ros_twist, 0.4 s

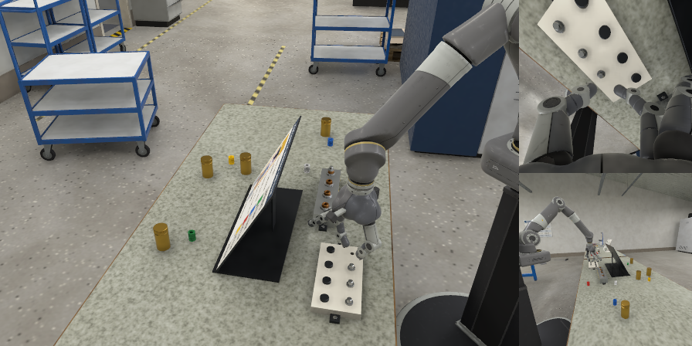R 586 -81 87, 0 0 -100, 13 -99 0, 29, tips 0 -27 175, 30 122 159, 0 25 178, -30 125 157. Base. Camera 1185 576 854, -39 -75 -54, -88 47 -2

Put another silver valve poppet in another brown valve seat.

twist: {linear: {x: 0.011, y: 0.024, z: -0.007}, angular: {x: 0.00, y: 0.01, z: -0.02}}
gripper: {position: 0.029}
thumb: {thumb_x: 0.000, thumb_y: 0.000, thumb_z: 0.000}
index: {index_x: 0.000, index_y: 0.000, index_z: 0.000}
middle: {middle_x: 0.000, middle_y: 0.000, middle_z: 0.000}
ring: {ring_x: 0.000, ring_y: 0.000, ring_z: 0.000}
cmd_vel: {linear: {x: 0.000, y: 0.000}, angular: {z: 0.000}}
